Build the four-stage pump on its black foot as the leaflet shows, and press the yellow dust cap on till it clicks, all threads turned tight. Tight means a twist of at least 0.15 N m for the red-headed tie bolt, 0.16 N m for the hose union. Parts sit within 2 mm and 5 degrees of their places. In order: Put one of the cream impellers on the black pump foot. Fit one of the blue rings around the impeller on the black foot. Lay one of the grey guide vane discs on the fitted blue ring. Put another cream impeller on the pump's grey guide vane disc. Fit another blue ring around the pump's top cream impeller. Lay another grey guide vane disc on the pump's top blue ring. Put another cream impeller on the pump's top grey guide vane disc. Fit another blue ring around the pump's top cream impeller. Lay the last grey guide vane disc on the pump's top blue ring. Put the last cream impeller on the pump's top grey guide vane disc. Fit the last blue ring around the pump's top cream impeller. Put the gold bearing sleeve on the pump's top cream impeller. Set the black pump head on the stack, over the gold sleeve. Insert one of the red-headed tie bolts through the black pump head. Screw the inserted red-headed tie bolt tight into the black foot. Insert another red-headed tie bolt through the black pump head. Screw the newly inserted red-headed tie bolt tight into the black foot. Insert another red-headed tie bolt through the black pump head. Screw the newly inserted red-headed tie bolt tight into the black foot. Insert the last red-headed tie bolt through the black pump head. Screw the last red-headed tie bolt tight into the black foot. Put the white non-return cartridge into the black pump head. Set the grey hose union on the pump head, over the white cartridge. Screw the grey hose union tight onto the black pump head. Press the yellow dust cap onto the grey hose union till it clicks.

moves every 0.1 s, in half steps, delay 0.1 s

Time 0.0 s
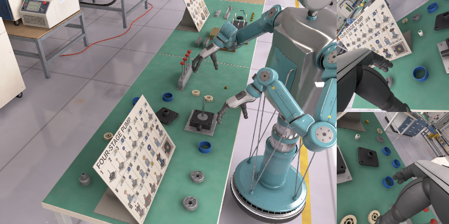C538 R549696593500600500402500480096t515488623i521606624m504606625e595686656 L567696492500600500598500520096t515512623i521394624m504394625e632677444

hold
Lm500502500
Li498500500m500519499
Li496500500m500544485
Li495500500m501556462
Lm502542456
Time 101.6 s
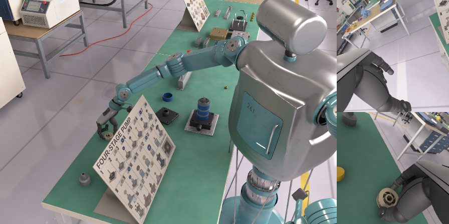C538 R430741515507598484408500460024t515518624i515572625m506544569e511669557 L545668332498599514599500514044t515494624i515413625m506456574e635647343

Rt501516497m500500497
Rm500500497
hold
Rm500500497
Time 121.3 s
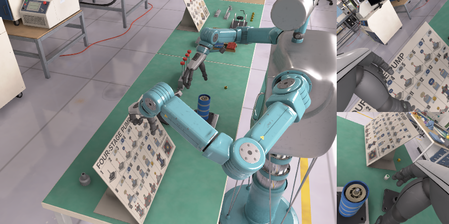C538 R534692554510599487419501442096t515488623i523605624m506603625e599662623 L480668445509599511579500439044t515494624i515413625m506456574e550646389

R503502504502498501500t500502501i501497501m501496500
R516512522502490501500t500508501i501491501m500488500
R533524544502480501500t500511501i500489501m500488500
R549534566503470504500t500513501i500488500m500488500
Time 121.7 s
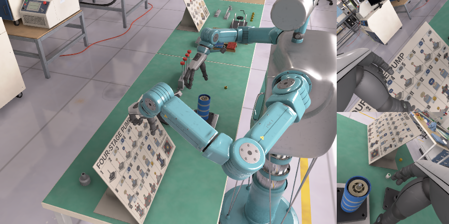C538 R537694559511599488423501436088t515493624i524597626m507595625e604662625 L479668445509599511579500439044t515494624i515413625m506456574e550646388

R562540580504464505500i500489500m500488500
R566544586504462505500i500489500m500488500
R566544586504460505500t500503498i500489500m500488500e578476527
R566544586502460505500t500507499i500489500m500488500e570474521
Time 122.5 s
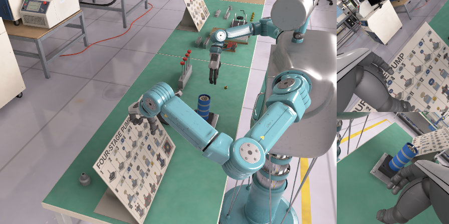C538 R565713596506600498470500405038t515516625i524570626m507569625e635654634 L480668445509599511579500439044t515494624i515413625m506456574e550647388

R565544588502460505500t500511500
R565544588502460505500t500502499i500496499m500497499
R565544583502462505500t500501500i500499500m500499500
R553536568502468505500t500501500i500499500
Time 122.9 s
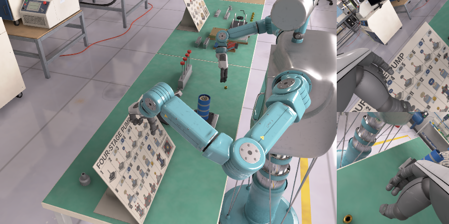C538 R579723614502600499498499400029t515523624i524567625m506566625e641651635 L480668445509599511579500439044t515494624i515413625m506456574e550647388

R538526549503476504500t501508499i500497499m500498499
R520512526502486501500t500502500i500501500m500501500
Rt500501500i500501500
hold
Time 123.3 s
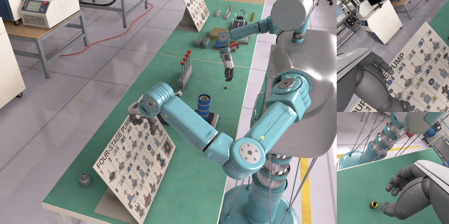C538 R585726621500600500510500400025t515526624i524567625m507567625e642651635 L480668445509599511579500439044t515494624i515413625m506456574e550647389

R498502499
R498508499
R498536499
R498564499
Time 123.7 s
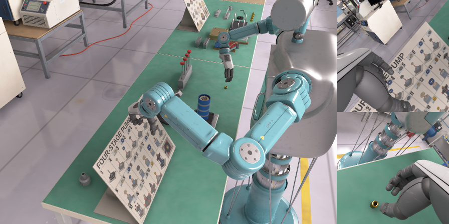C538 R584729621500600500510500400026t515526624i524567625m507568625e641653634 L480668445509599511579500439044t515494624i515413625m506456574e550647389

R498570499
R500556500
R500530500
R500510500
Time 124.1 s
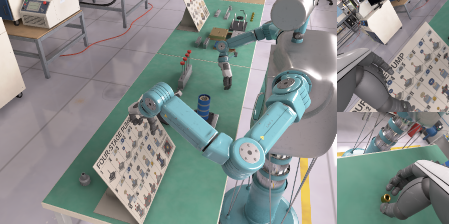C538 R584741621500600500510500400026t515526624i524567625m507568625e638659633 L480668445509599511579500439044t515494624i515413625m506456574e550647389

R500502500
hold
Rt500502500i500498500m500498500
Rt500505500i500496500m500495500
Ri500496500
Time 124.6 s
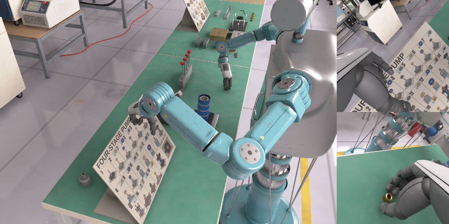C538 R584741621500600500510500400023t515528624i524565625m507566625e638659633 L480668445509599511579500439044t515494624i515413625m506456574e550647389

Rt500504500i500495500m500495500
Rt500504500i500495500m500495500
Ri500495500m500495500
Rt500504500i500495500m500495500
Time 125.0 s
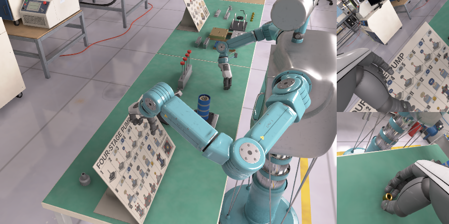C538 R584741621500600500510500400012t515533624i524560625m507559625e638659633 L480668445509599511579500439044t515494624i515413625m506456574e550647389

Rt500504500i500495500m500495500
Rt500499500i500499500m500495500
Rt500503499i499498499m500499499
R500500500t501509497i499496498m500498498
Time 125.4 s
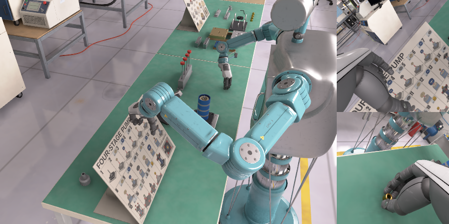C538 R584741621500600500510500400009t515532625i524557626m507556626e638659633 L480668445509599511579500439044t515494624i515413625m506456574e550647389

R500498500t501513496i499495498m499497498
R500494500t501510497i499496498m499497498
R500482500
R498468499i499495498m500496498
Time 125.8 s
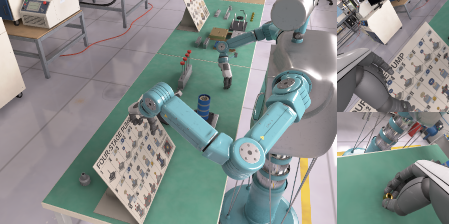C538 R584739621500600500510500400007t515535624i524557625m506556625e638658633 L480668445509599511579500439044t515494624i515413625m506456574e550647389

R496446491499502502500
R489426478499504502500t500509498
R480410460500508500500
R470402444500512500500t501511497i499494499
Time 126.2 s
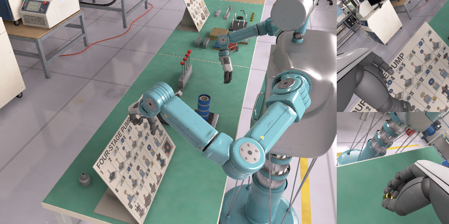C538 R582724616499600500506501400007t515535624i524557625m506556625e642651635 L480668445509599511579500439044t515494624i515413625m506456574e550647389

R467400433498514499500i498494498m500495498
R463402431498514499500t501512496i498493498
R463408429498514499500
R460418421498516499500e470500502
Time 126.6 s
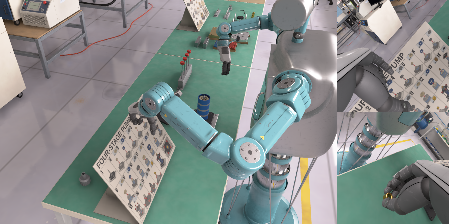C538 R574703602500600501496501400006t515535624i524557625m506557625e641648635 L480668445509599511579500439044t515494624i515413625m506456574e550647389

R451446407498516499500e451516499
R445476397500514500500
R444494390500514500500
R443498389497516501500
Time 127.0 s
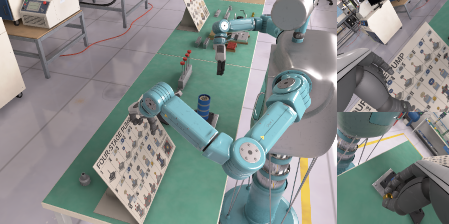C538 R563696580500600501485501401006t515536624i524557626m506557625e627654634 L480668445509599511579500439044t515494624i515413625m506456574e550646389

R443498389497516501500
R443500389500514500500
R443500389500514500500
R443500392499514502500e405524449
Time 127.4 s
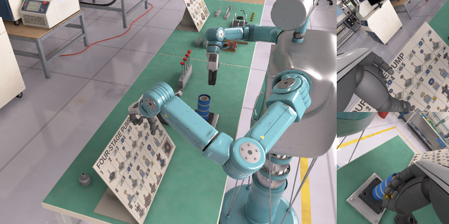C538 R550696556501600501475501403006t515536624i524557626m506557625e605663625 L480668445509599511579500439044t515494624i515413625m506456574e550646389

R454500411499512502500e425514454
R467502438499510502500
R483502468
hold
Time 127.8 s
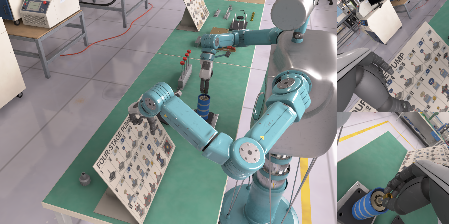C538 R543696542500600501468501405006t515536624i524557626m506557625e593665617 L479668445509599511579500439044t515494624i515413625m506456574e550646389

hold
hold
R501506503497500496500
R500514504496500495500
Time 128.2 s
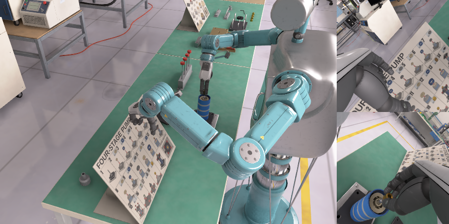C538 R543696542501600500468500405006t515536624i524557626m506557625e593666617 L480668445509599511579500439044t515494624i515413625m506456574e550646389

R500522504
R501524503
R500522500
R500516500
